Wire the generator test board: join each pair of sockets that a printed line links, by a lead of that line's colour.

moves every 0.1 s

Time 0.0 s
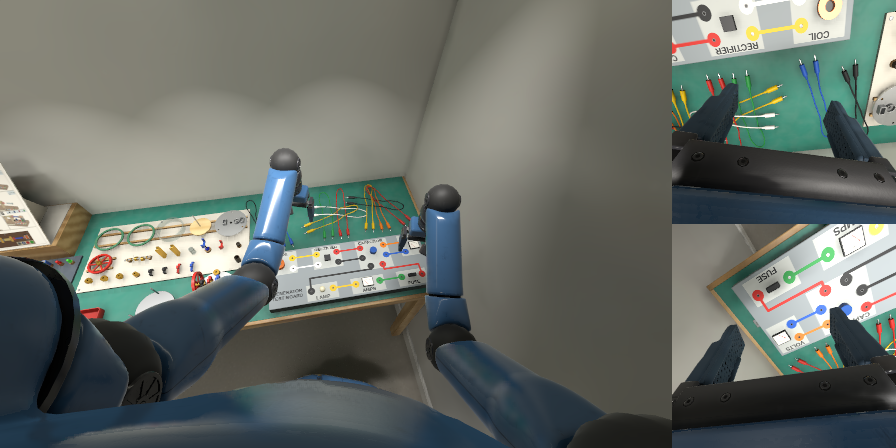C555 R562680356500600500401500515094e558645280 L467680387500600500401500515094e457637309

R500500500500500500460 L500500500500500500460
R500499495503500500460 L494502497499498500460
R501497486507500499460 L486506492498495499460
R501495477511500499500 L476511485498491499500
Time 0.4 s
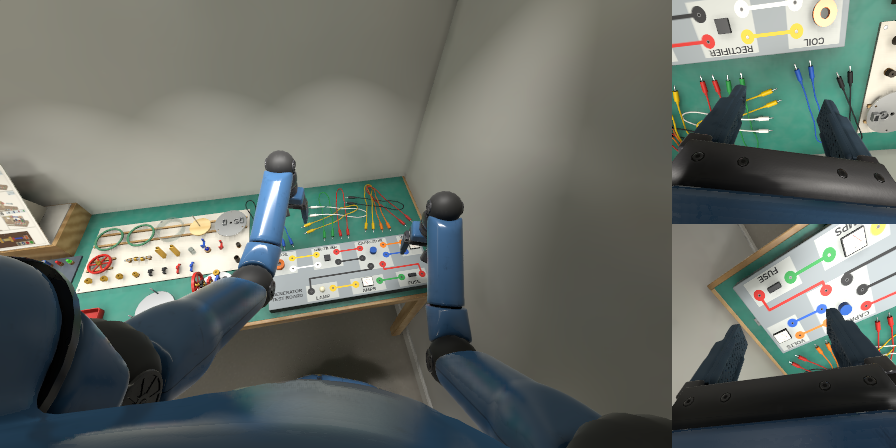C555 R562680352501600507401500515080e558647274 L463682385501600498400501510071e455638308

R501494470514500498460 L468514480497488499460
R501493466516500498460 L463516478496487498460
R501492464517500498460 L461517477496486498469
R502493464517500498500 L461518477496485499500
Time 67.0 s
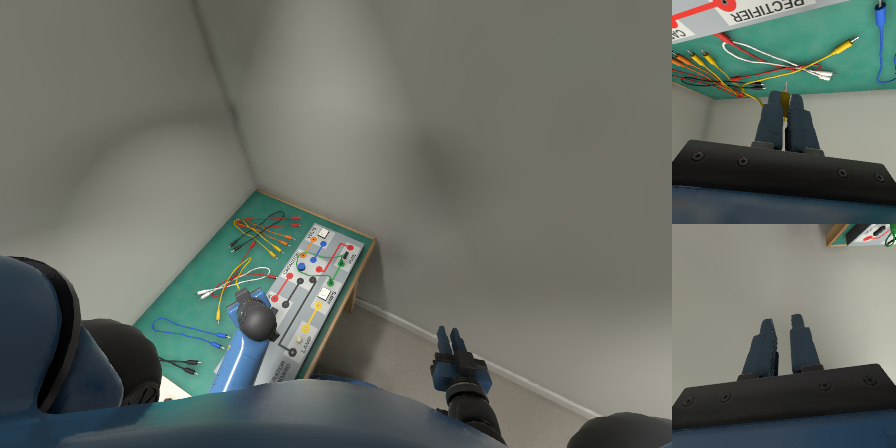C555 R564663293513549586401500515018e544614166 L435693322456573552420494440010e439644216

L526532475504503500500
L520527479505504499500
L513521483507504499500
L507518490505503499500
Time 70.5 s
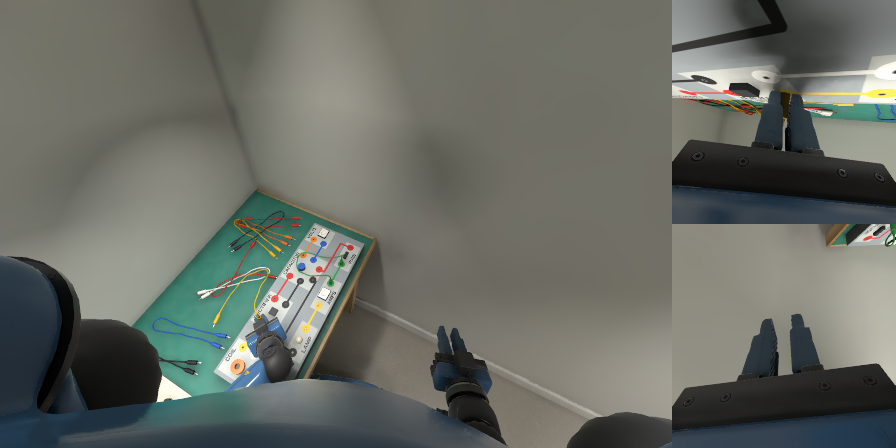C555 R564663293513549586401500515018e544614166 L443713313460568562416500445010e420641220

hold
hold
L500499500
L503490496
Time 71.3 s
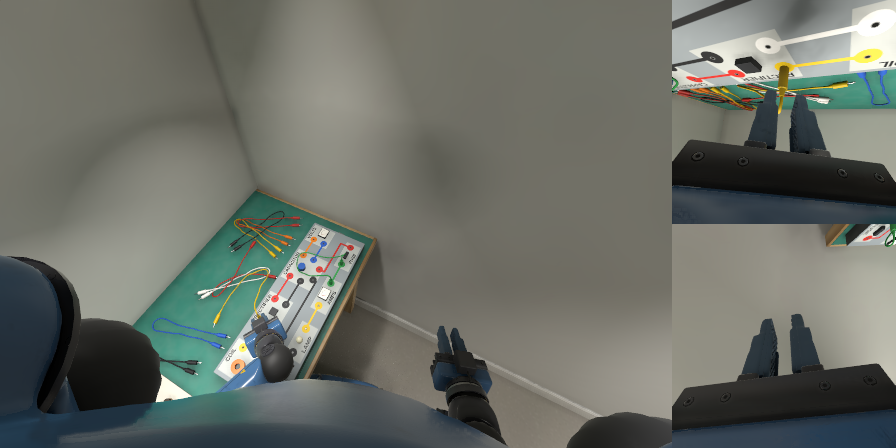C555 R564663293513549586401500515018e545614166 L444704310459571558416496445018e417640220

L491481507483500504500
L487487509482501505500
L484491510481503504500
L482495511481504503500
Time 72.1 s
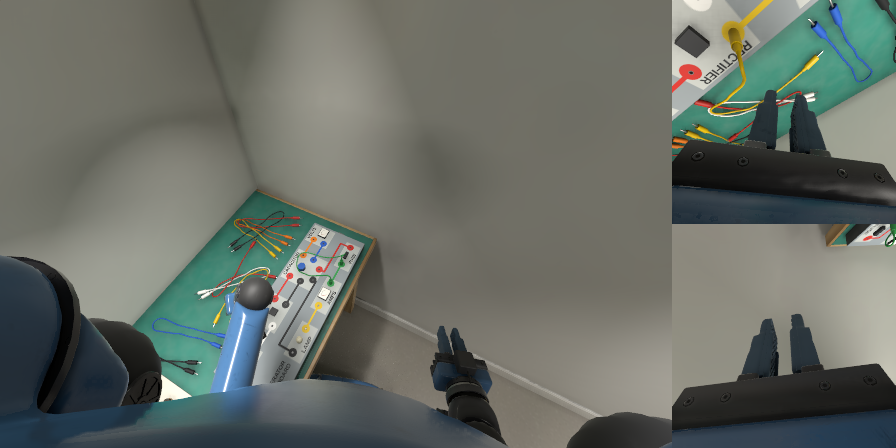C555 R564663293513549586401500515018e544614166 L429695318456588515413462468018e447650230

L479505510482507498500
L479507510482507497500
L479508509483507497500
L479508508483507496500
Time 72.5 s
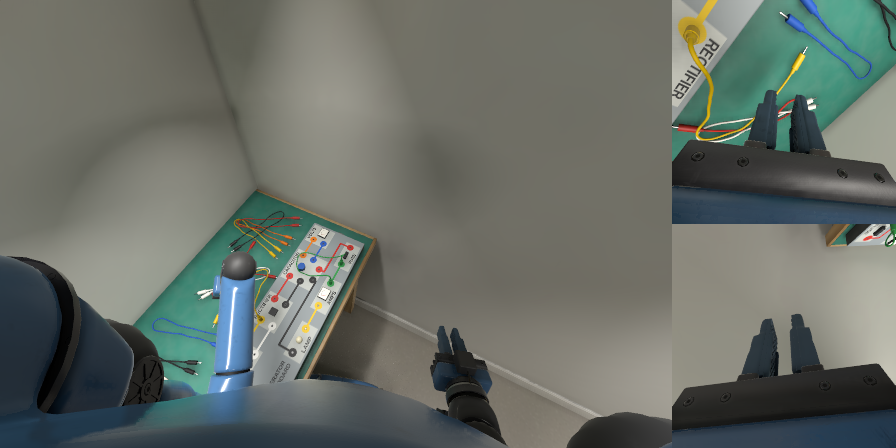C555 R564663293513549586401500515018e544614166 L419698322460592495409460488018e451654246

L480509508483506495500
L481510508484506494500
L483511507484506493500
L484513506483505492500
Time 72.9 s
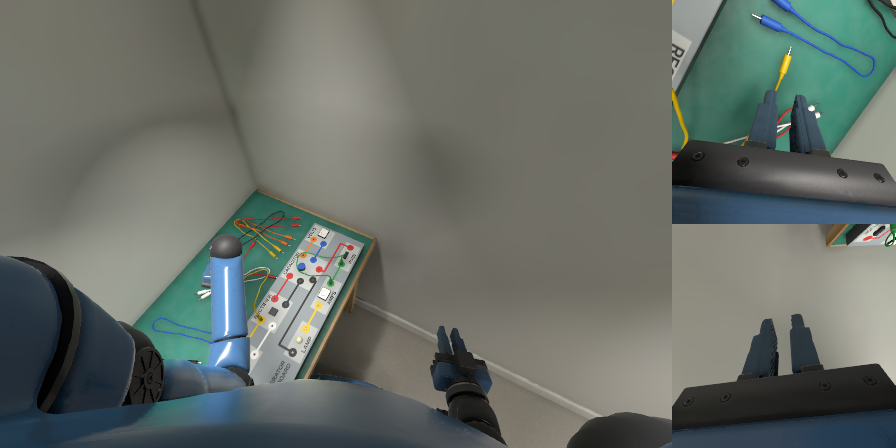C555 R564663293513549586401500515018e544614166 L412702325467592477406467504018e448654263

L486514505484504492500
L489516503484504491500
L492517501484503491500
L496517499486502491500
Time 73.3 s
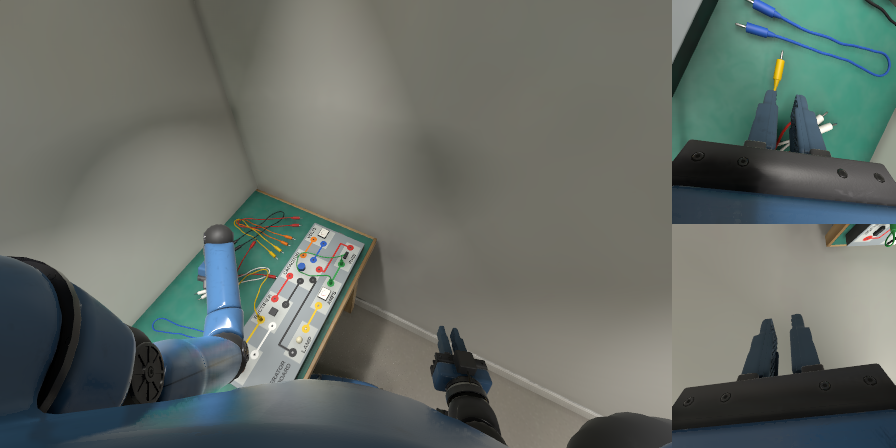C555 R564663293513549586401500515018e545614166 L406710327478586454403485518018e443651279

L500517497488501492500
L502514497490501493500
L502510497492500495500
L502505498495500497500
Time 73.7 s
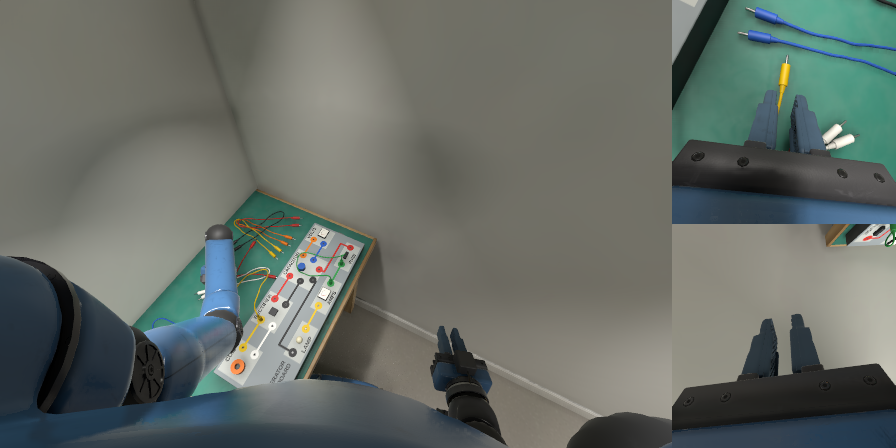C555 R564663293513549586401500515018e544614166 L406717326487579440402499520018e439648288

L501502499
hold
hold
L498505489497499501500
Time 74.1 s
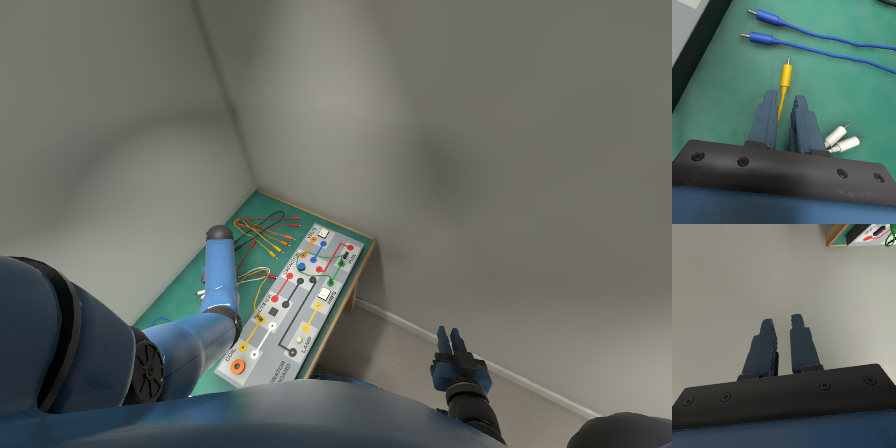C555 R564663293513549586401500515018e544614166 L406717326487578439402500520018e438647289

L495510480494499502500
L495511479495500501500
L496510484498500501500
L497507489499500501500
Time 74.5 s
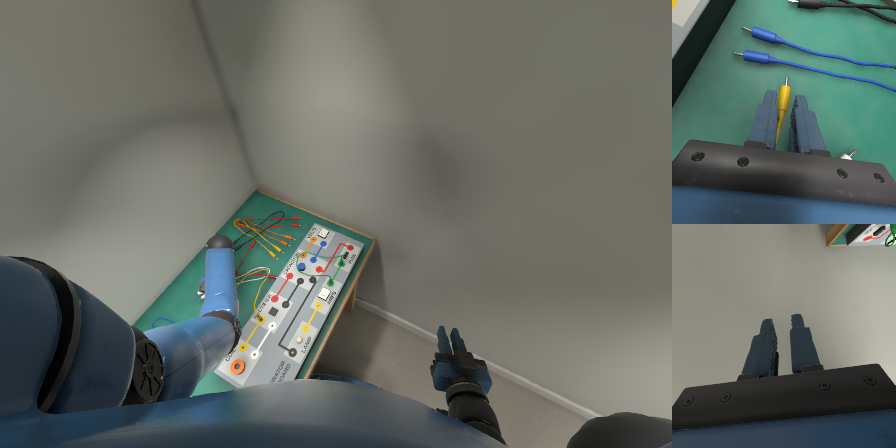C555 R564663293513549586401500515018e545614166 L404722317487574434402500520018e438648287

L499504493
L500502497
hold
L500500500500500500482
hold
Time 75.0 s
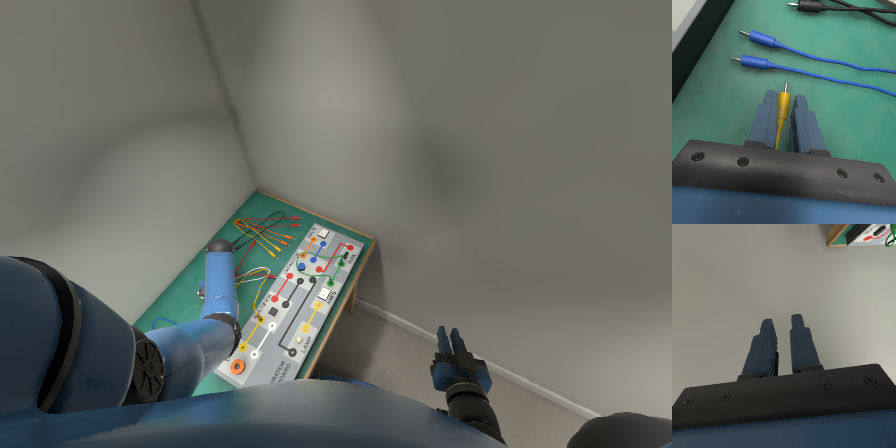C555 R564663293513549586401500515018e544614166 L404723316486573433402499520018e438649286

hold
hold
hold
hold
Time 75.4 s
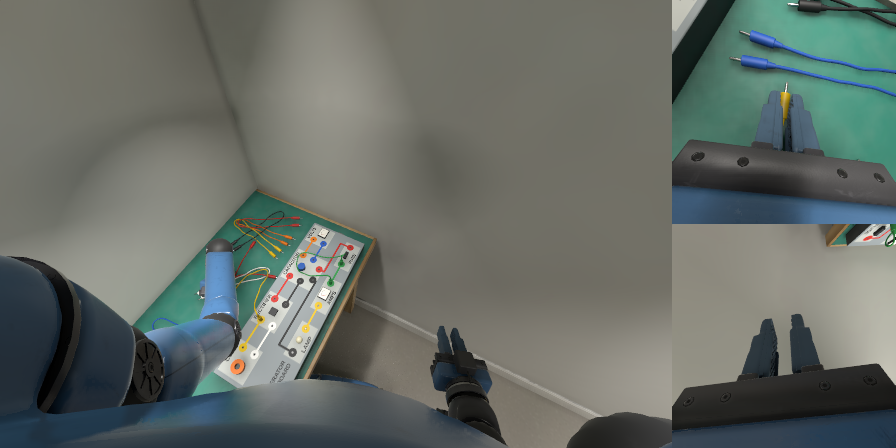C555 R564663293513549586401500515018e544614166 L404723316486573433402499520010e438649286

hold
hold
L500492501504500499500
L500483503508500499500
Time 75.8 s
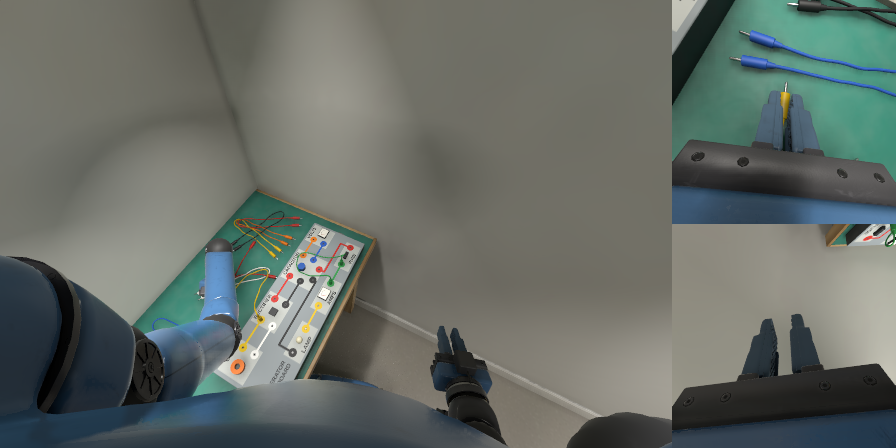C555 R564663293513549586401500515018e544614166 L404722316487575435402500520010e439649284

L495477504511500504500
L491475504512500509500
L493475502512498511500
L498477501512496512500
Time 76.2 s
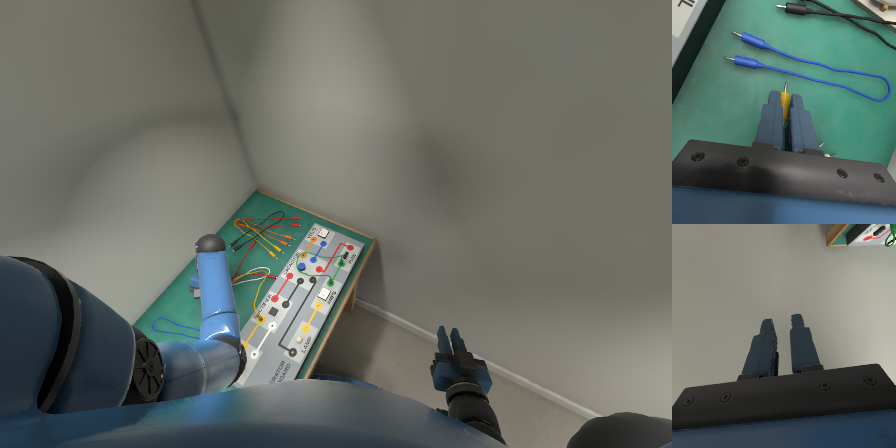C555 R564663293513549586401500515018e544614166 L402712318480583448402488518010e443652274

L502481499513494513500
L505484496512493513500
L508487494512493512500
L510489494512492511500
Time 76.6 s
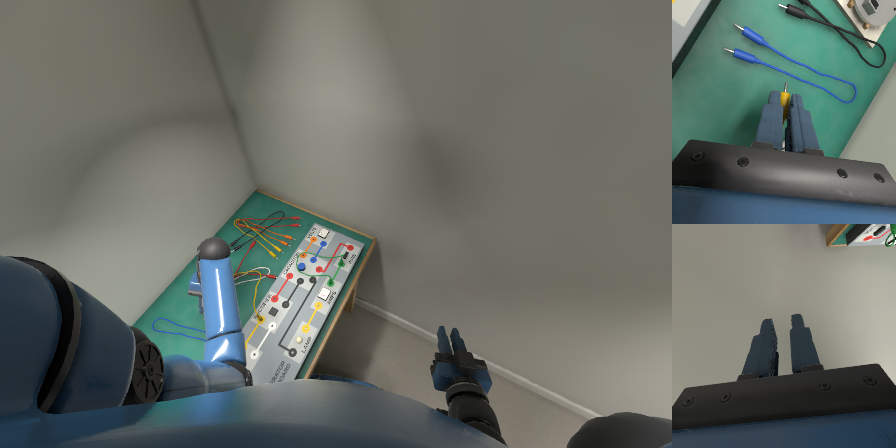C555 R564663293513549586401500515018e544614166 L404704316467587463406465503010e448654262

L511489493512491511500
L511490493512490510500
L512492493513490510500
L513493492513490510500
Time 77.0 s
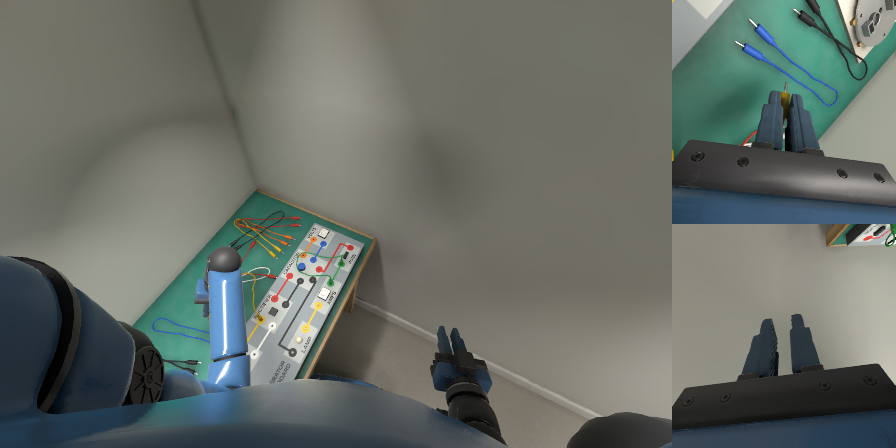C555 R564663293513549586401500515018e544614166 L409699313457587475414452482010e451654250

L513494491512490509500
L513495491513490508500
L513496491513490508500
L513496491513490507500
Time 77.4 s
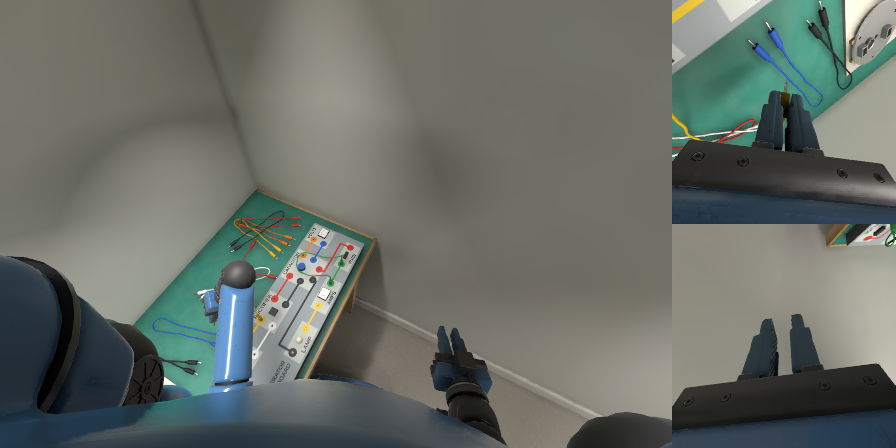C555 R564663293513549586401500515018e544614166 L415697310448584484426447459010e451652239

L513497491514490507500
L514498491514490506500
L513499490514490506500
L513500490515489506500
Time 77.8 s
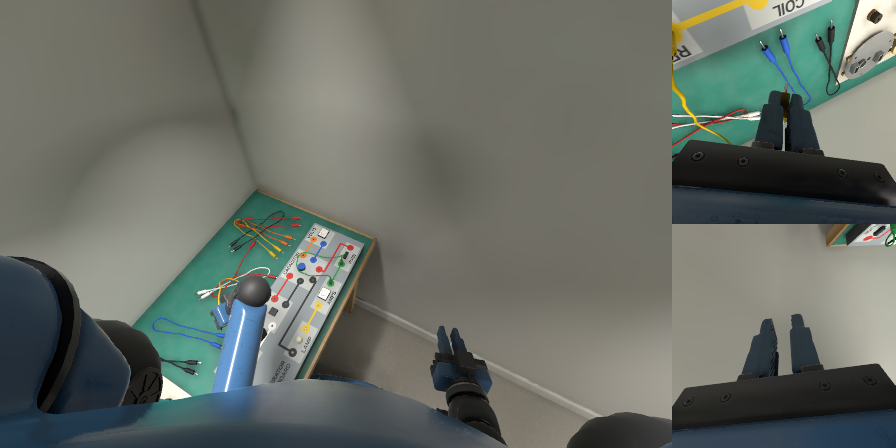C555 R564663293513549586401500515018e544614166 L421696305442581494439451438010e447650230

L513500490515490505500
L512501490515490504500
L511502490516490504500
L511503490516491504500
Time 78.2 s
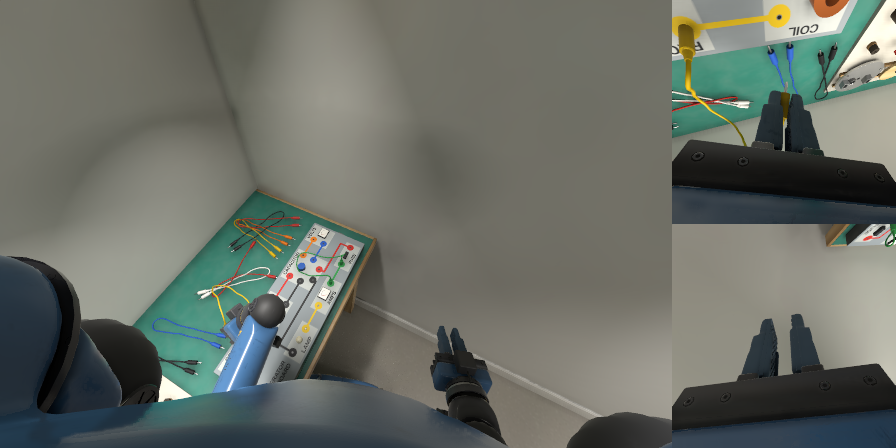C555 R564663293513549586401500515018e544614166 L426696301436577503453464419010e438647224

L511504490516492503500
L510506490517492502500
L509508490516492502500
L508509491516493502500
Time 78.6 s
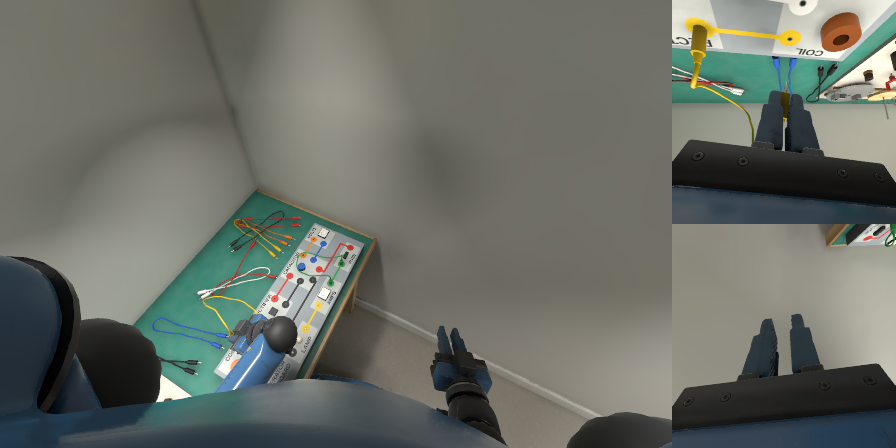C555 R564663293513549586401500515018e544614166 L431699297431572514465484408010e427645223

L506512492514494501500
L505514493512495501500
L503516496507497501500
L501517499
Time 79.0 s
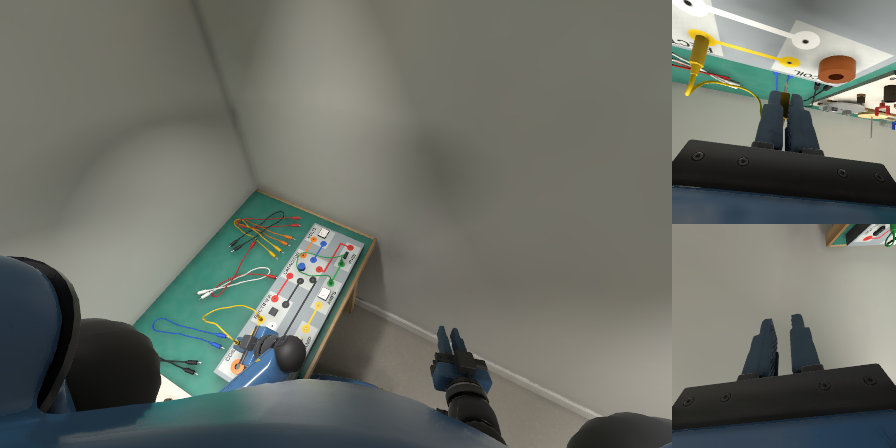C555 R564663293513549586401500515018e545614166 L433705294429567521471500404010e420644228

L501511500
L501503500500500499500
hold
hold
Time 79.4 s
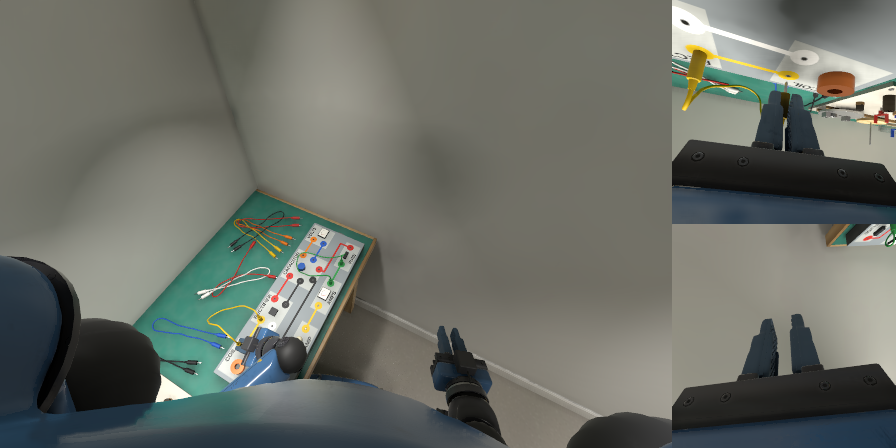C555 R564663293513549586401500515018e544614166 L433708294429567521472500404010e420644228

hold
L499502500
L499504499
L500504499
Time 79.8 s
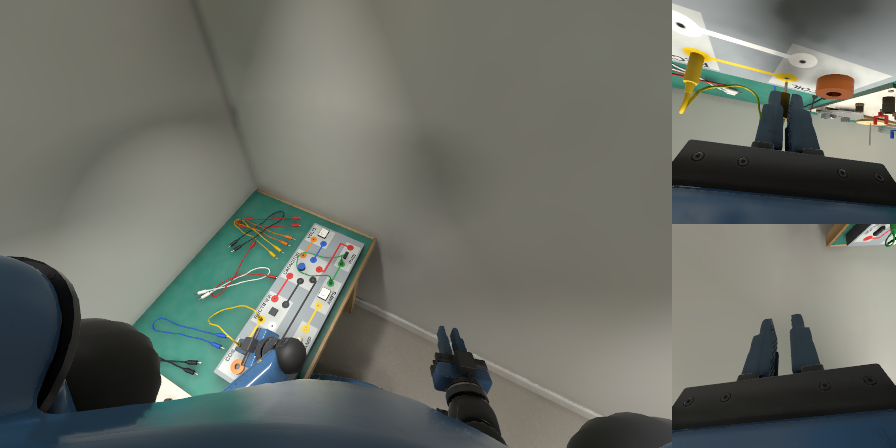C555 R564663293513549586401500515018e544614166 L433709293429567521472500404010e420644228

L500504500
L500505501
L500504500
L500502500
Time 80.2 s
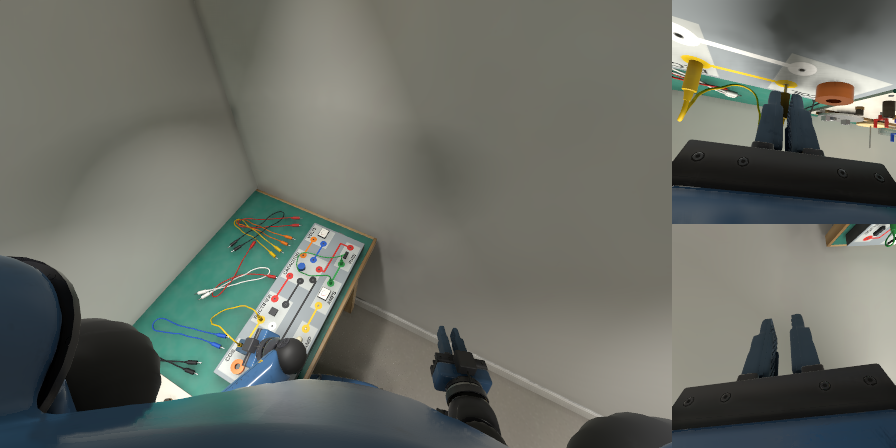C555 R564663293513549586401500515018e544614166 L433711294429567521472500404010e420645229

hold
hold
L500506500500501499500
L499510500
L499510500499500498500
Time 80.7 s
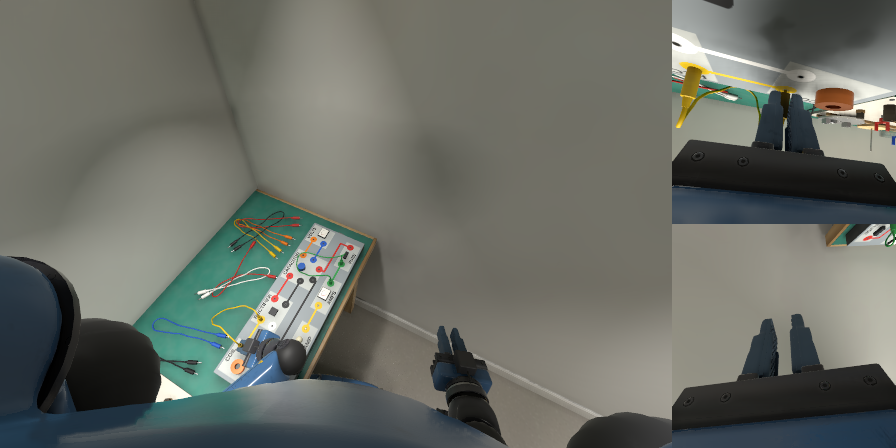C555 R564663293513549586401500515018e544614166 L433712294429567522471500404010e420645229

L499509500499500497500
L499507500500500498500
L499506500500500500500
L499503500
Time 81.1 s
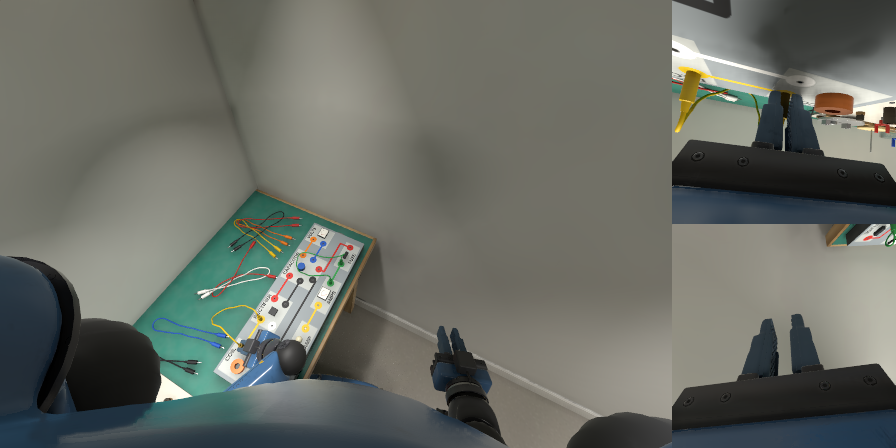C555 R564663294513549586401500515018e544615167 L433713294429567522471501404010e420645230

L500499500
hold
L500498500
hold
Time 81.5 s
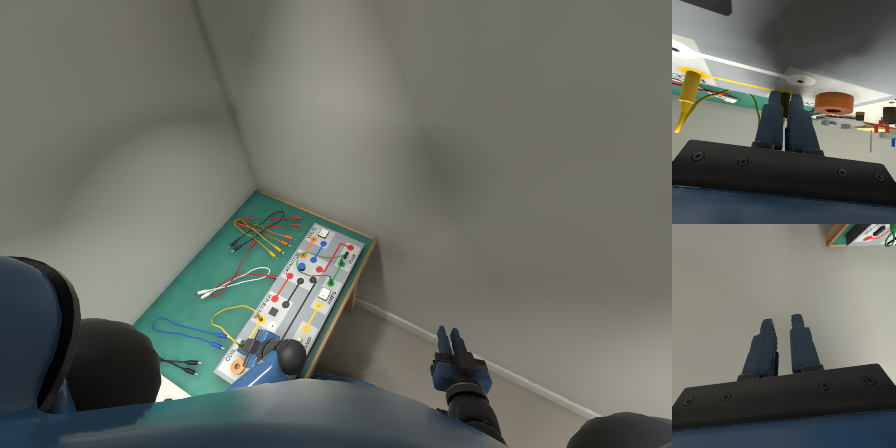C555 R564663293513549586401500515018e545614166 L433713293430568521471500404010e421645228

hold
L500500500500500500500
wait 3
L500500500500500500510
L500500500500500500508
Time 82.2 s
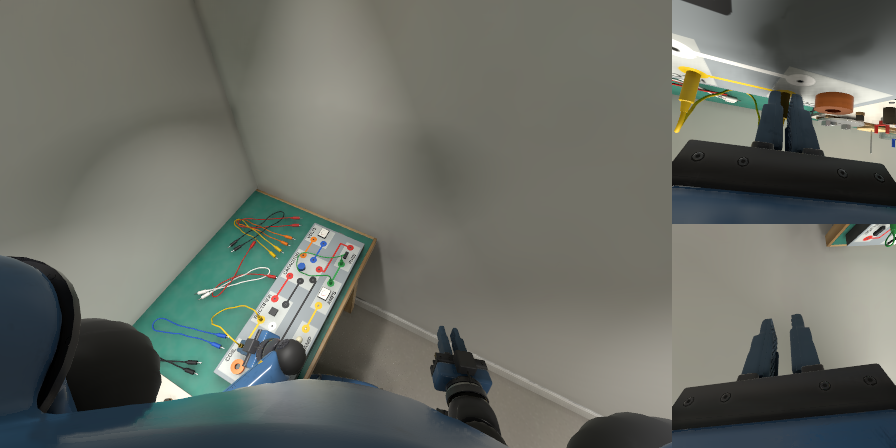C555 R564663293513549586401500515018e544614166 L433713294430568521471500404010e421645228

hold
hold
L501499500
L505490498500500501500
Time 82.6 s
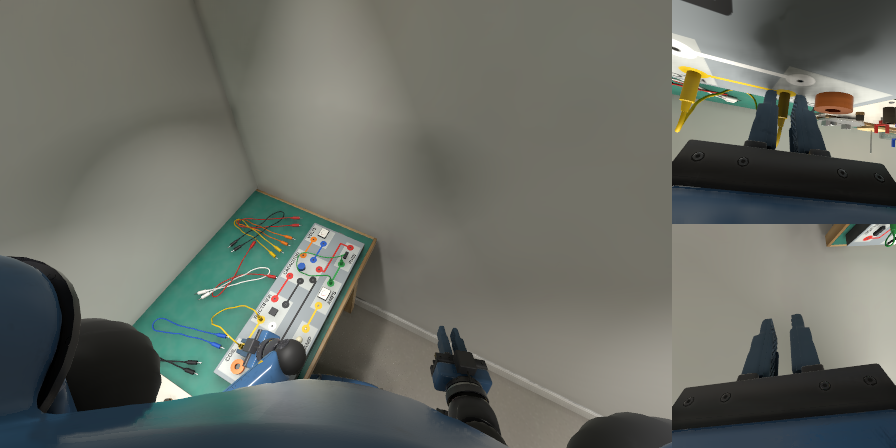C555 R564663293513549586401500515018e544614166 L433713294430568521471500404018e421645228

L510480497
L512477497497503499500
L511480497492508498500
L509487498489511497500
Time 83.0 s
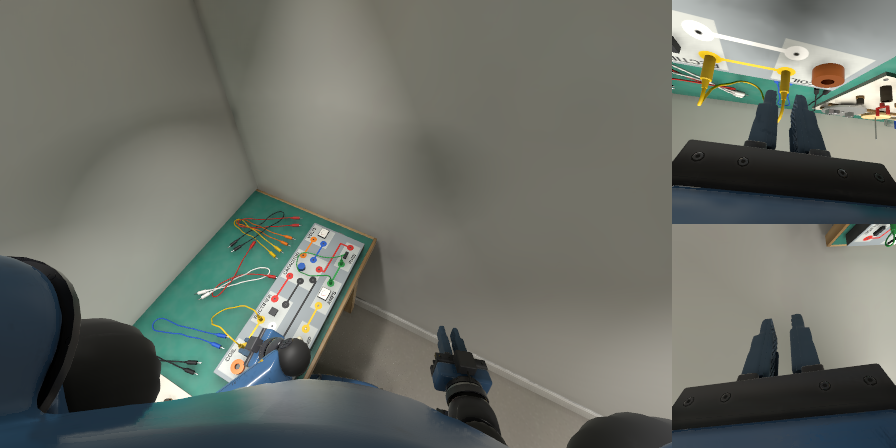C555 R564663293513549586401500515018e544614166 L438703292433571522463493407018e417644231

L507494499488513496500
L506499499488514496500
L505500499489514496500
L505501499489514495500
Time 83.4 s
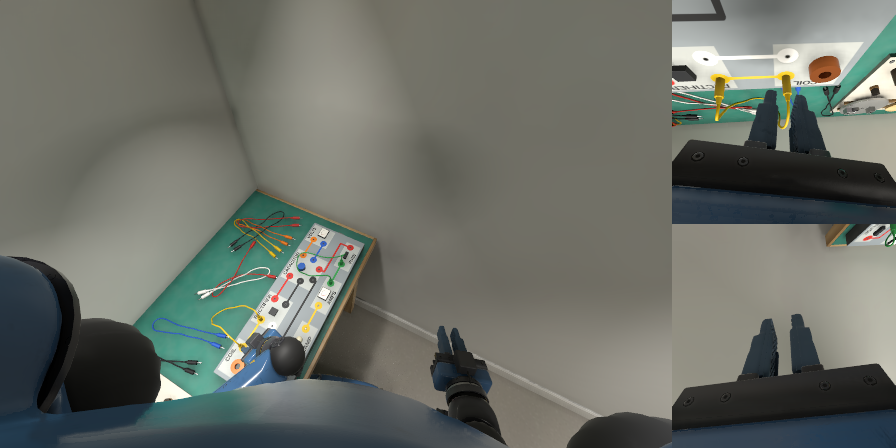C555 R564663293513549586401500515018e544614166 L441703292441578522446482418018e416642228

L505501499489514495500
L505502499490514495500
L505502499490515495500
L505502498490515495500
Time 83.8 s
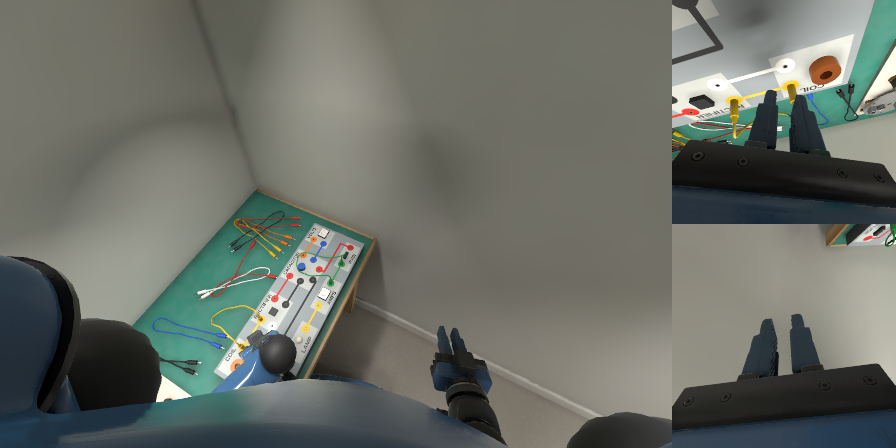C555 R564663293513549586401500515018e544614166 L443704291454586520426475438018e417641222

L505502498491515494500
L506503498491515494500
L507503497491515494500
L507502496492515493500
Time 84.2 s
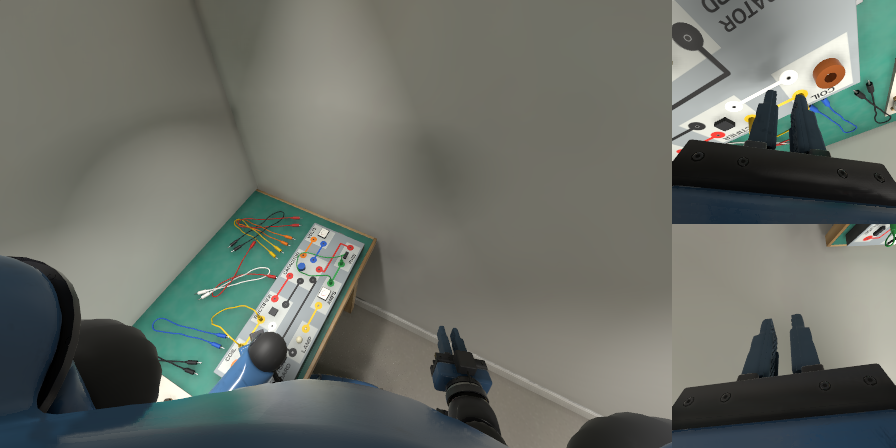C555 R564663293513549586401500515018e544614166 L446705290466593517412475460018e420639216

L507502496492515493500
L507502496492515493500
L507503495492515492500
L508503494492515492500
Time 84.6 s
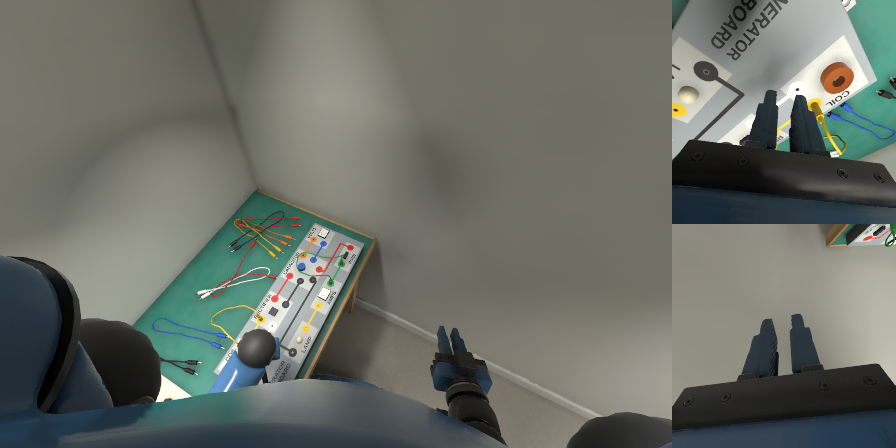C555 R564663293513549586401500515018e544614166 L449706288481597511403483484018e427637209

L508502494493515492500
L508502494493515492500
L508502494493514492500
L507502494494512492500
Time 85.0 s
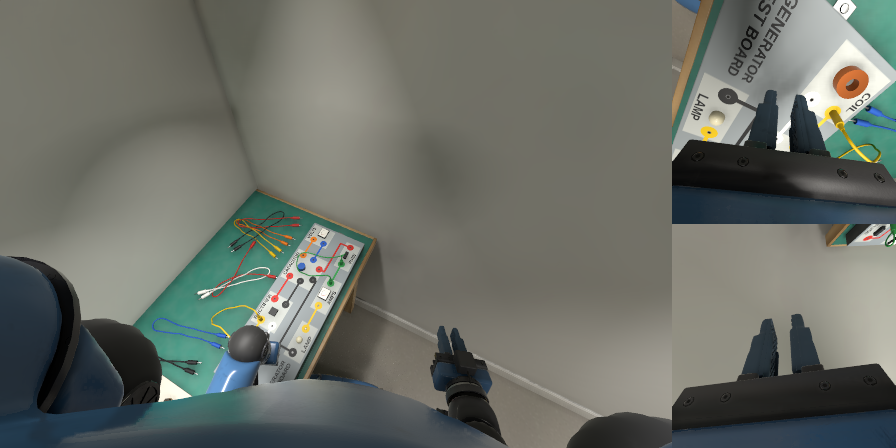C555 R564663293513549586401500515018e544614166 L453707285495600504400494507018e436637206

L506501494495511493500
L503501497497507496500
L501500499
L500500500
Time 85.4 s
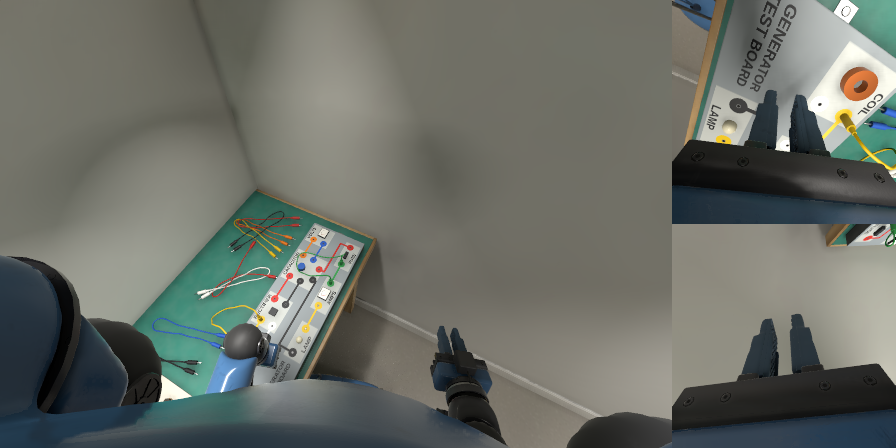C555 R564663293513549586401500515018e544614166 L454707284500600501401500515018e442638205

hold
hold
B503493500
B508480500
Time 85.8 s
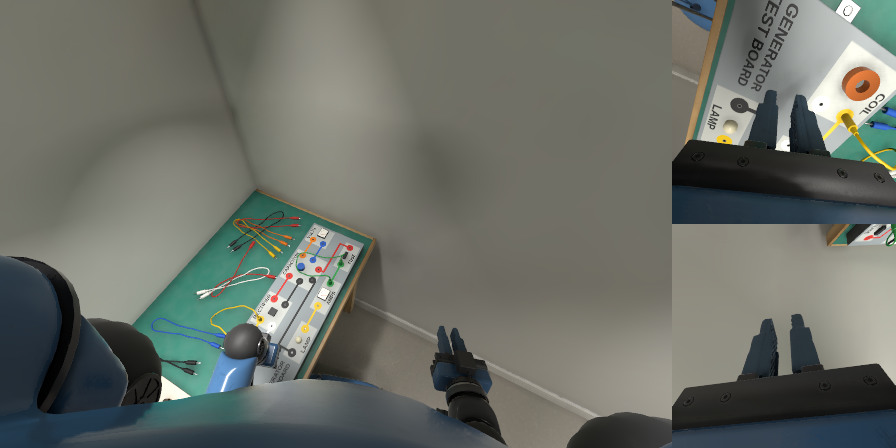C555 R565663294513549586401500515018e545614166 L455707284500600501401500515018e442638206

B513468501
B514465501
B511472500
B505487500
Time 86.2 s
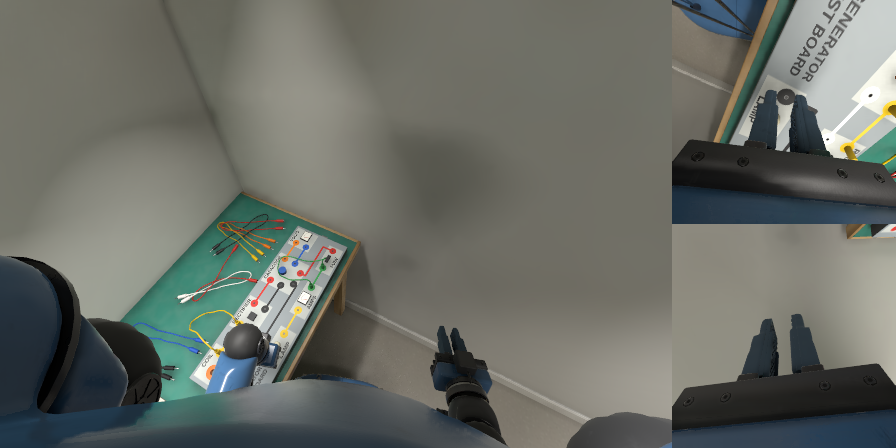C555 R563664293513549586401499515018e539614165 L452707284499600500401499515018e437638204

hold
hold
hold
hold
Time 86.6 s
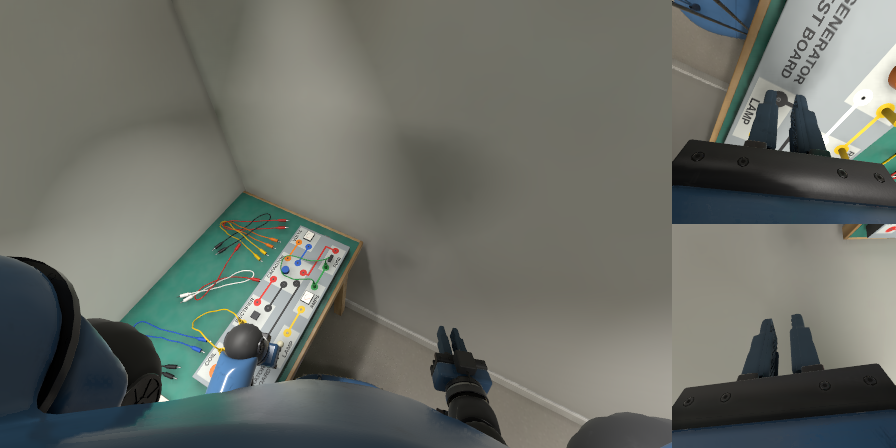C555 R566662294514548586401501515018e548614167 L456708284501600501401501515018e445638206

hold
hold
hold
hold
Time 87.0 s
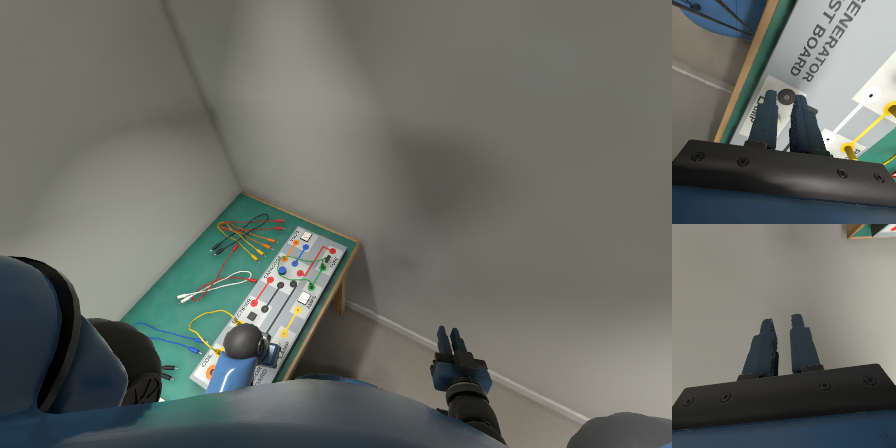C555 R563663293513549586401499515018e542614166 L453707284499600501401499515018e439638205

hold
L490497508499503502500
L487493519498507505500
L483490529496510508500
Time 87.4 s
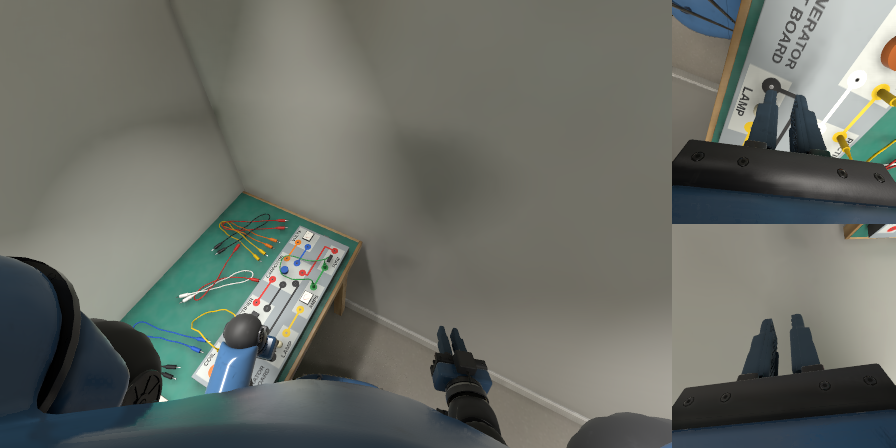C555 R565663294513549586401500515018e545614167 L450705290495600499403495522018e445641210

L478488535495512510500
L473488538495513510500
L469488540494514510500
L466490539494514509500
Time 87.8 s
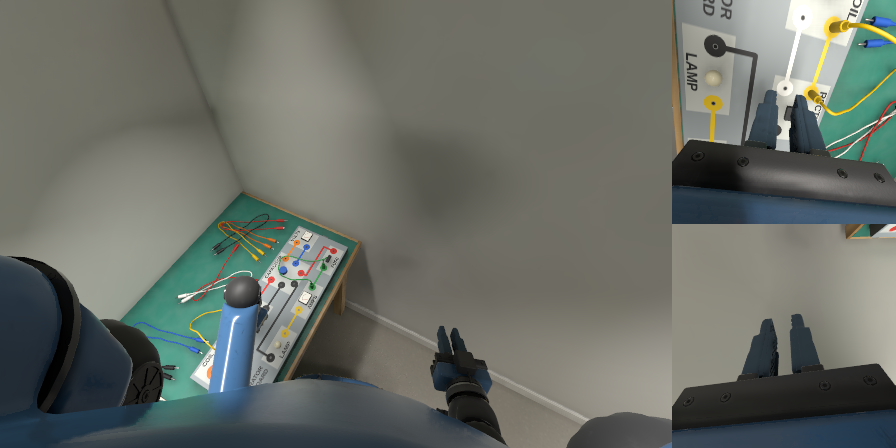C555 R564663293513549586401500515018e544614166 L437700306479598493411484542018e449650228

L465493539494515509500
L464496538494515509500
L463499538493514508500
L461503536493514507500
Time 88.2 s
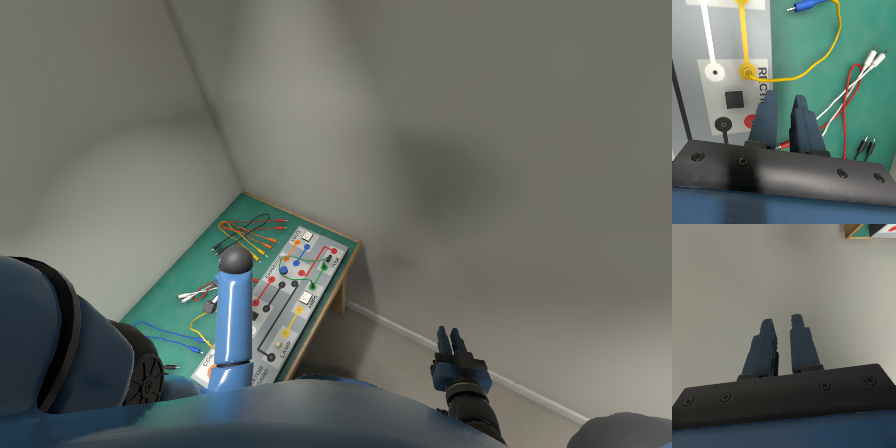C555 R564663293513549586401500515018e544614166 L421699323466593489424480562018e450654248

L460505534493514507500
L458507533493514507500
L457508531493514507500
L457510528492515506500
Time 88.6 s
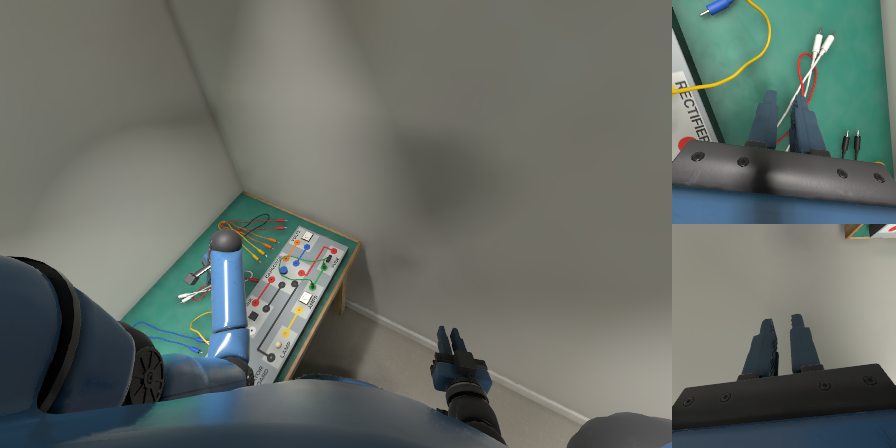C555 R564663293513549586401500515018e545614166 L402702337455588486441482579018e448654265

L456512525491515506500
L456515517491514506500
L458519508490514505500
L464521497490512504500
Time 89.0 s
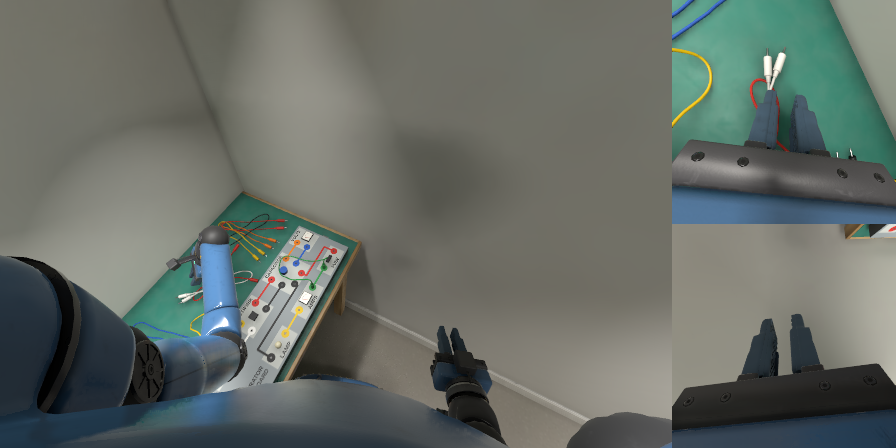C555 R564663293513549586401500515018e544614166 L383709343445582483460492591018e442652277

L471521489492510504500
L479519486494508503500
L487516485495505502500
L494509491497503501500
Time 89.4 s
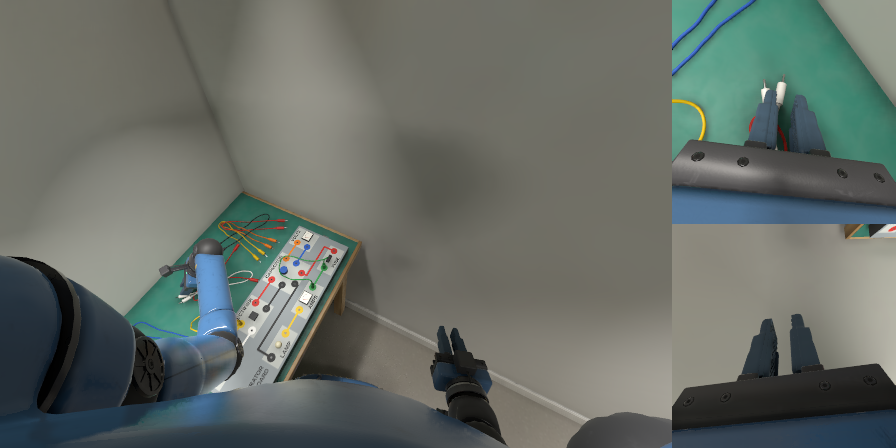C555 R564663293513549586401500515018e545614166 L374716337441578481470500595018e441651277

hold
hold
L501500500
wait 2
L501500500
